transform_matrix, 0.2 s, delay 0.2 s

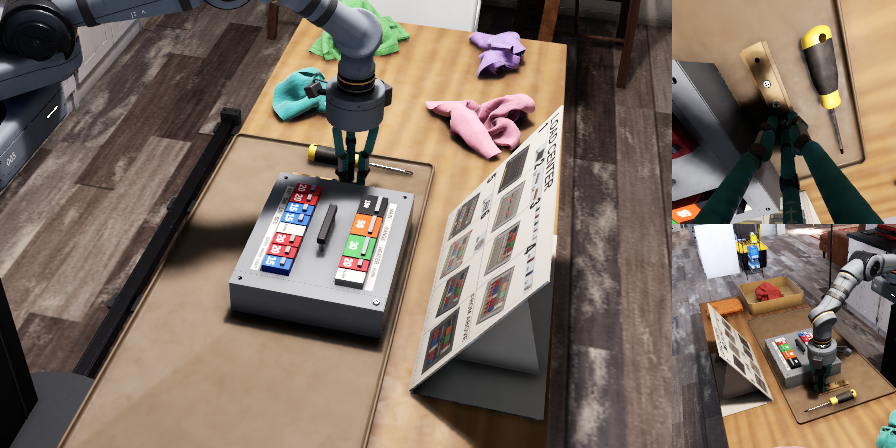R 611 305 870, 0 0 -100, -35 94 0, 20. Base. Camera 836 -934 1837, -15 75 -65, 97 22 3
matrix: -0.938 -0.346 0.004 0.611 -0.346 0.938 -0.003 0.305 -0.003 -0.004 -1.000 0.870; gripper: 0.020
base: 0.000 0.000 0.000

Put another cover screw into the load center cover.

matrix: -0.938 -0.346 0.003 0.610 -0.346 0.938 0.006 0.306 -0.005 0.004 -1.000 0.869; gripper: 0.007
